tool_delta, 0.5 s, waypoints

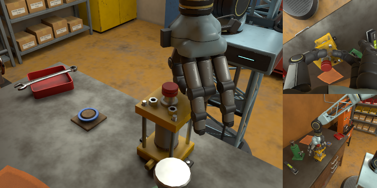R 102 326 448, 3 100 -7, 33 -8 -94, 11, tips 0 -19 157, 30 95 176, 0 15 160, -30 95 176. Base. Camera 1398, 0 58 81, 100 0 0

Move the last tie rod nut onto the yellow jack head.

R491497512500498525489t500508496i500500500m500484491r500500500 B500500500
